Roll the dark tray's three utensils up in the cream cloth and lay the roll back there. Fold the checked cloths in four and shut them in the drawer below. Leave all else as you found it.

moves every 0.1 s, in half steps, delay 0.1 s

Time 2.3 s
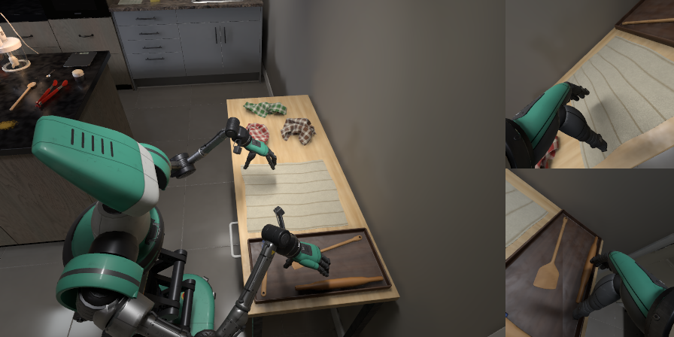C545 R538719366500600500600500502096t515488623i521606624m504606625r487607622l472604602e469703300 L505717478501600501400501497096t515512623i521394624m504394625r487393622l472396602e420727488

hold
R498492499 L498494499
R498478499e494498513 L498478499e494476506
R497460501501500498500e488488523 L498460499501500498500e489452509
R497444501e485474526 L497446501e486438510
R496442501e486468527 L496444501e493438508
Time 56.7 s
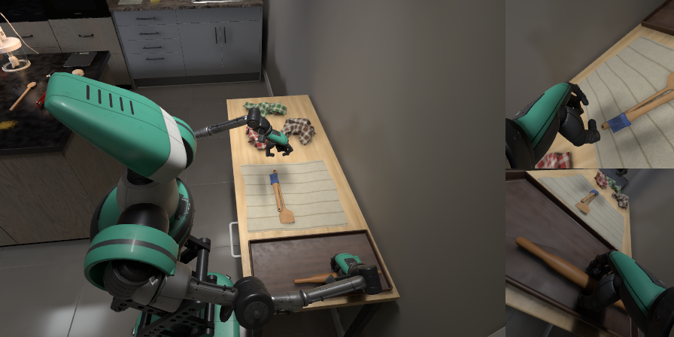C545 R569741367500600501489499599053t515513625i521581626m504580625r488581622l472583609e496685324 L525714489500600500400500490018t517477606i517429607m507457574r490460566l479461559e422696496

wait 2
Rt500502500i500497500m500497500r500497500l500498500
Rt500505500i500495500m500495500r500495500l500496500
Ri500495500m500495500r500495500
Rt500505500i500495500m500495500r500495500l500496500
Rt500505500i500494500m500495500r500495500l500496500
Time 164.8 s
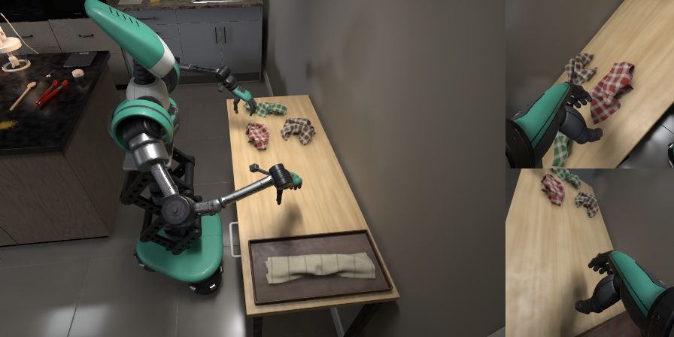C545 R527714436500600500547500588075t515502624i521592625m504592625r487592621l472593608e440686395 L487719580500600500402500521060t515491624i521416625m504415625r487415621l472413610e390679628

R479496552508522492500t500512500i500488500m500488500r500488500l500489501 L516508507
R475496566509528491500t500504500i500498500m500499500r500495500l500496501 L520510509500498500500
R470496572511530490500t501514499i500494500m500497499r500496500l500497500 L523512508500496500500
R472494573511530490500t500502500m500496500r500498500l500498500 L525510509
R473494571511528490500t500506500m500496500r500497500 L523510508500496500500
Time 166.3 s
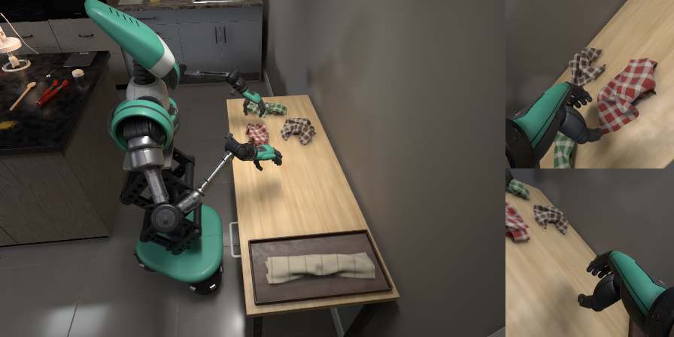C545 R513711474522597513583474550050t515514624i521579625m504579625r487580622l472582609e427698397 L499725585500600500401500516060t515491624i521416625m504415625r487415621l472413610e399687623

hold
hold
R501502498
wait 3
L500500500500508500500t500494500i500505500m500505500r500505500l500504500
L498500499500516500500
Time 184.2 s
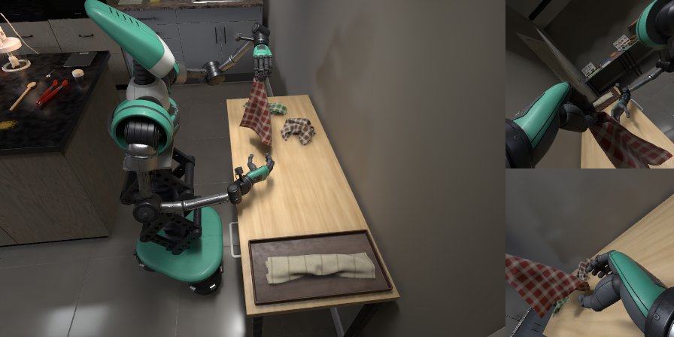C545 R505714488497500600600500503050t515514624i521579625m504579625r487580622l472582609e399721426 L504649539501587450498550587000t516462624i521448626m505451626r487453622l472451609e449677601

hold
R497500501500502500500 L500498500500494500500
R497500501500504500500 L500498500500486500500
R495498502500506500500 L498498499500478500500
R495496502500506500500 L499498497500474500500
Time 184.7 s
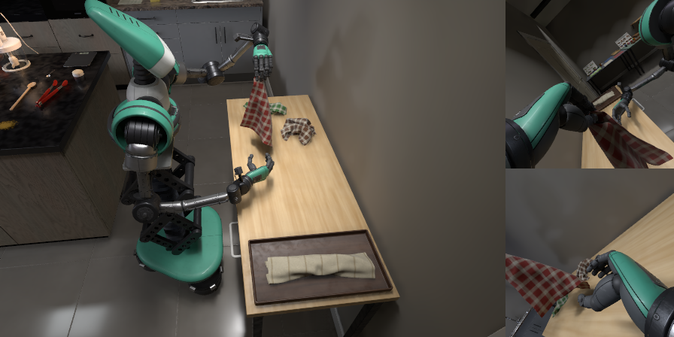C545 R505714488498500600600500502050t515514624i521579625m504579625r487580622l472582609e398721426 L504649539503587450496550587000t516462624i521448626m505451626r487453622l472451609e448677602

R493496501500506500500 L501498498500472500500
R493496501500506500500 L501498498500470500500
R495496502500508500500 L501500498498470499500
R495498502500508500500 L501498498498470499500
R495498502500506500500 L501498498500470500500e476498524
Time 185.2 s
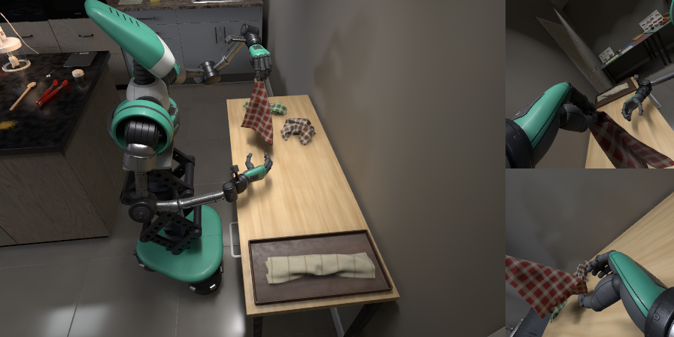C545 R503713489504500600600500496050t515514624i521579625m504579625r487580622l472582609e394721427 L505649538516587453473550582000t516462624i521448626m505451626r487453622l472451609e442680607

R495496502500506500500 L502498496500470500500
R495496502500508500500 L502500496500470500500
R495498502500508500500 L502500496500470500500
R495498502500506500500 L499498497500472500500
R495496502502506501500 L501496498500472500500
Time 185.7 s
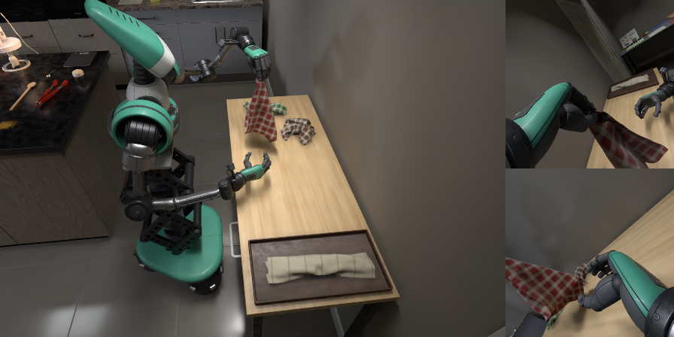C545 R502713489511500599599500489050t515514624i521579625m504579625r487580622l472582609e390721428 L506649538528587458452550572000t517462624i521448626m505451626r487453622l472451609e437679612

R495496502500506500500 L502498496500470500500
R495498502500508500500 L502498496501470498500
R493496501500508500500 L502498496501470498500
R493496501500508500500 L502496496500470500500
R495498502500506500500 L502498496500470500500
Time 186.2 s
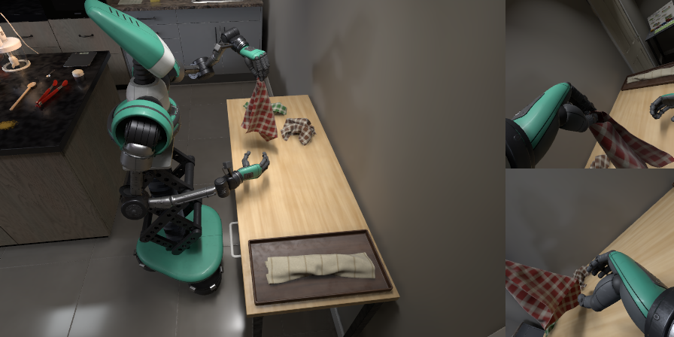C545 R501712489517500598598500483050t515514624i521579625m504579625r487580622l472582609e386720430 L506648537538586467435550557000t517462624i521448626m505451626r487453622l472451609e435677615

R495498502500506500500 L502500496500470500500
R495496502500506500500 L502500496500470500500
R495496502500508500500 L502498496500472500500
R495496502500508500500 L502498496502472501500
R495498502500506500500e490496493 L502498496502470501500
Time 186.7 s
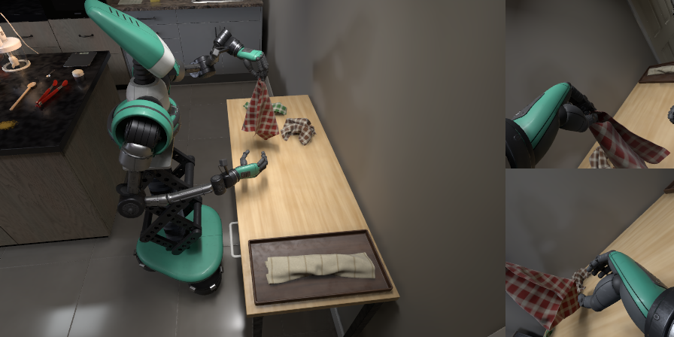C545 R500712490523500597597500477050t515514624i521579625m504579625r487580622l472582609e383719431 L507648537545586478423551538000t517462624i521448626m505451626r487453622l472451609e437675614

R495498502500506500500e492494483 L502498495500470500500
R495498502500506500500e491492485 L502498495500470500500
R495496502501508498500e488494497 L502498495501470498500
R495496502500506500500 L502496496501472498500
R495498502500506500500 L501498498500478500500
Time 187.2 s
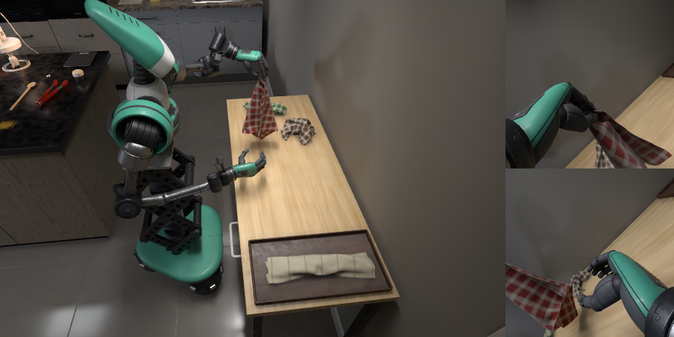C545 R499711490528500596596500472050t515514624i521579625m504579625r487580622l472582609e380718429 L508647536549586489416550519000t517462624i521448626m505451626r487453622l472451609e444672609

R497498501500504500500 L503498499500484500500
hold
L501500498502496501500
hold
L500500500500500500500
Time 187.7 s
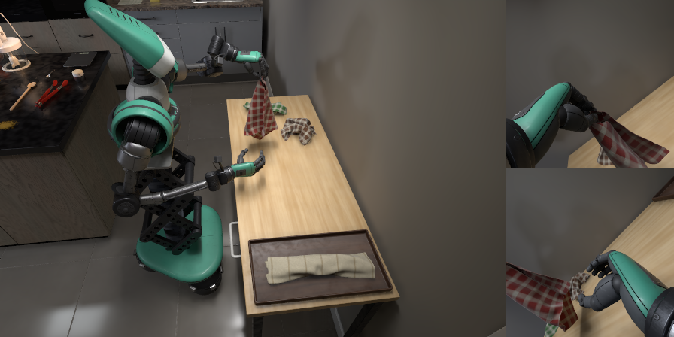C545 R498711491532500595595500468050t515514624i521579625m504579625r487580622l472582609e379718431 L509647536551586497414551506000t517462624i521448626m505451626r487453622l472451609e448670606

hold
hold
hold
hold
R509494510500496500500
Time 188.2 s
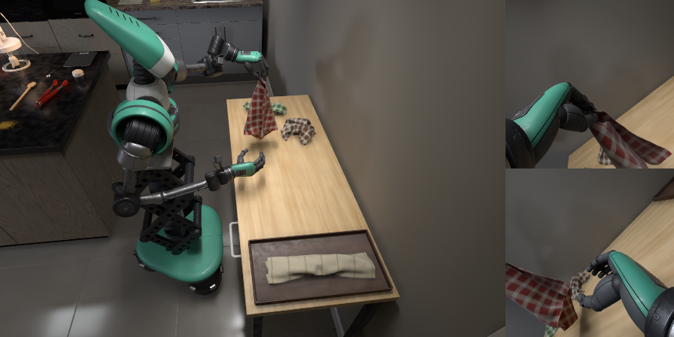C545 R498711491532500595595500468050t515514624i521579625m504579625r487580622l472582609e379718431 L509647536551586497414551506000t517462624i521448626m505451626r487453622l472451609e448670606

R521488522500492500500
R533484534500488500500e554520506
R538484543500484500500e571518488
R536484547500484500500e572514486
R530488546500484500500e564510498
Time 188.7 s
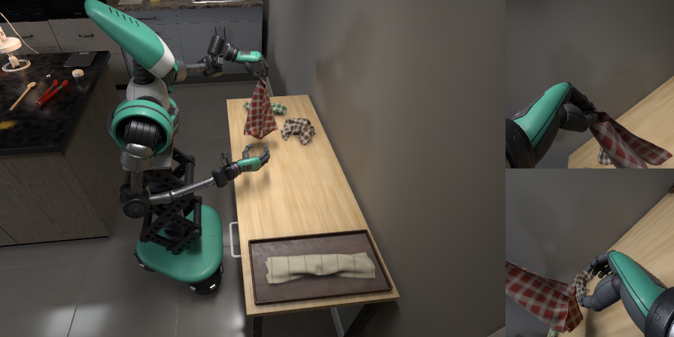C545 R504708497524500597597500476050t515514624i521579625m504579625r487580622l472582609e389721431 L509647536551586497414551506000t517462624i521448626m505451626r487453622l472451609e448670606

R520492544500488500500 L498498499
R514494543500492500500
R509496543500494500500
R507496543e526506516
R505498542500498500500e525504507
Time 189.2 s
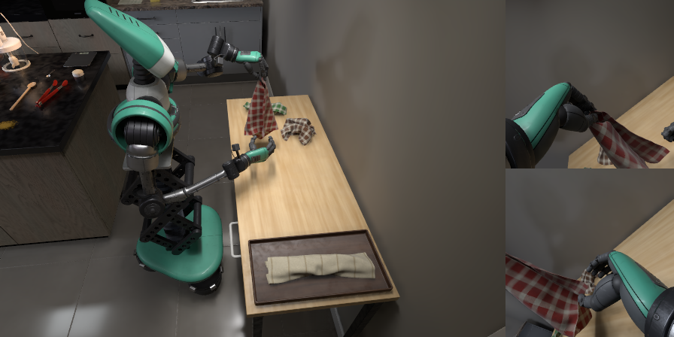C545 R509706509514499599599500486050t515514624i521579625m504579625r487580622l472582609e401724434 L508647536551586497414551506000t517462624i521448626m505451626r487453622l472451609e448670606

R504500539499498502500e522502510
R503498532e517502510
R501498522498498499500
R500500511
hold
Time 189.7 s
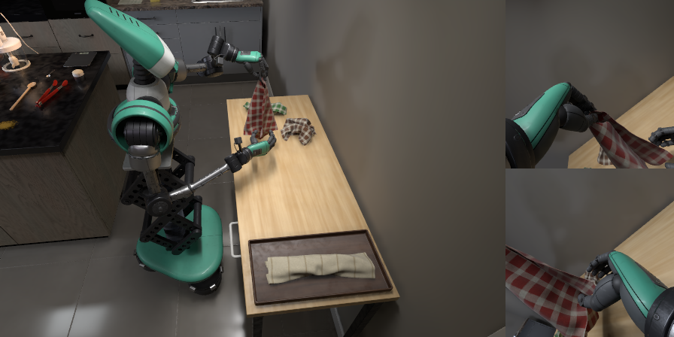C545 R510706518512500599599500488050t515514624i521579625m504579625r487580622l472582609e406724436 L509647536551586497414551506000t517462624i521448626m505451626r487453622l472451609e448670606

hold
hold
hold
hold
hold
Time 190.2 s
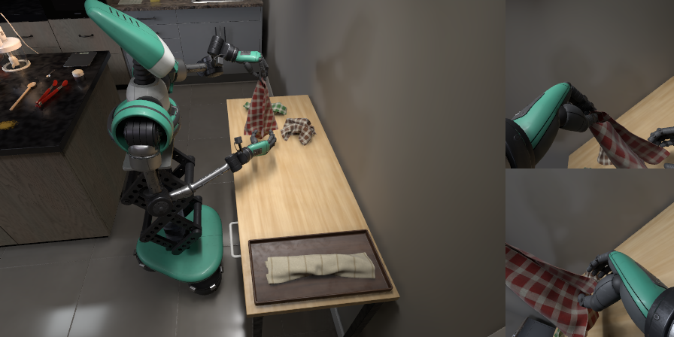C545 R510706518512500599599500488050t515514624i521579625m504579625r487580622l472582609e406724436 L509647536551586497414551506000t517462624i521448626m505451626r487453622l472451609e448670606

hold
hold
hold
hold
hold
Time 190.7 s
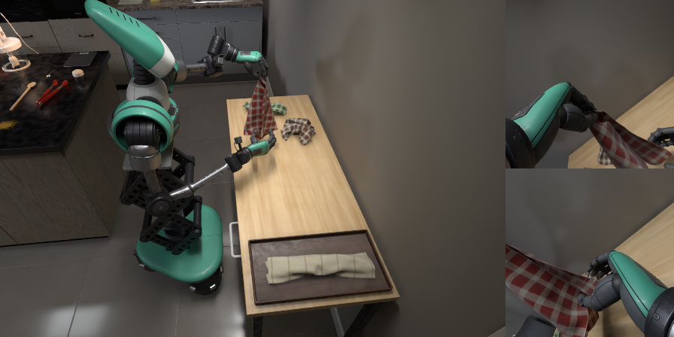C545 R510706518512500599599500488050t515514624i521579625m504579625r487580622l472582609e406724436 L509647536551586497414551506000t517462624i521448626m505451626r487453622l472451609e448670606

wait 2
Rt500502500i500498500m500498500r500498500l500498500
Rt500505500i500495500m500495500r500495500l500495500
hold
Rt500505500i500495500m500495500r500495500l500495500
Rt500504500i500495500m500495500r500495500l500495500
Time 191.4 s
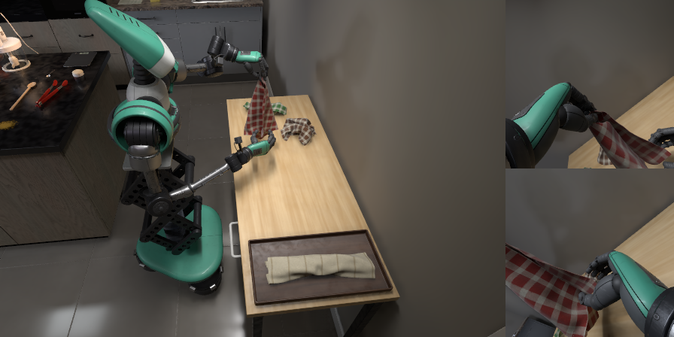C545 R510706518512500599599500488042t515518624i521575625m504575625r488576622l472578609e406724436 L509647536551586497414551506000t517462624i521448626m505451626r487453622l472451609e448670606

Ri500495500m500495500r500495500l500495500
Rt500503500i500495500m500495500r500495500l500495500
Rt500503500i500495500m500495500r500495500l500495500
Rt499504500i500495500m500495500r500495500l500495500
Rt499504500i500495500m500495500r500495500l500495500
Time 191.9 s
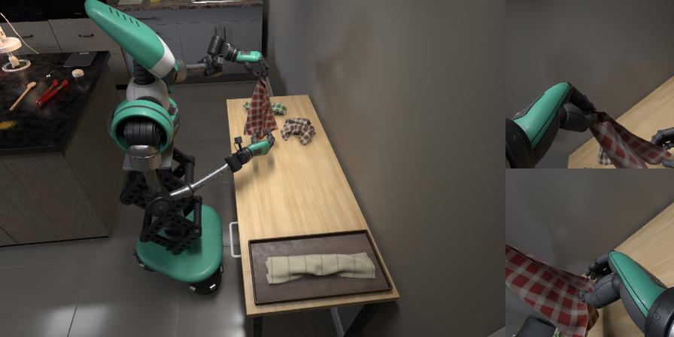C545 R510706518512500599599500488030t516522624i521568625m504568625r488569622l472571609e406724436 L509647536551586497414551506000t517462624i521448626m505451626r487453622l472451609e448670606

Rt500504500i500495500m500495500r500495500l500495500
Rt500504500i500495500m500495500r500495500l500495500
Rt500504500i500494500m500495500r500495500l500495500
Rt500504500i500494500m500495500r500495500l500495500
Rt500505500i500494500m500495500r500495500l500495500
